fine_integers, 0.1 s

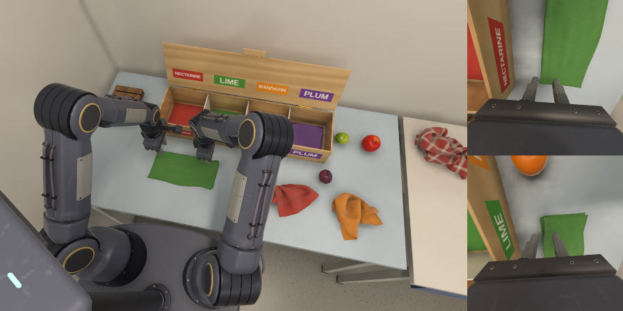R 463 -38 65, 0 0 -100, -100 1 0, 30. L 466 145 64, 0 0 -100, -100 1 0, 30. Base. Camera 40 -208 1003, 42 8 -90, 18 -98 0
46322,-3789,6464,-22105,22316,-28,3045,46611,14530,6385,-22074,22350,66,3035,0,0,0

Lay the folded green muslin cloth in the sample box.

45532,-3787,8607,-22123,22312,-27,3045,45788,14523,8554,-22075,22357,93,3035,0,3,0
